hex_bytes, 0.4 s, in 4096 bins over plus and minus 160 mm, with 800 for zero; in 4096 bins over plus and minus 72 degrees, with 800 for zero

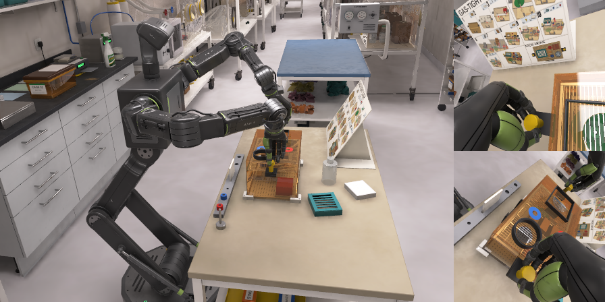R 118 665 1277, -3 98 -18, 13 18 98, 20, tips 16 31 124, 22 65 125, 4 67 125, -13 61 122, -27 63 109. L 193 667 1625, -17 98 -7, -88 -18 -44, 21, tips 16 -29 124, 22 -65 125, 4 -65 125, -12 -62 122, -28 -63 109. Base. Camera 1665, -2 44 90, 100 5 0

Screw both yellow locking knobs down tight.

7FB81F7F88018E8CC3F2B7F17C281A7FF81481080880D80680080080080080080080680A813801722CD3F0F7FE81F80E7FB7F18078017F380D800800800800800800800800800
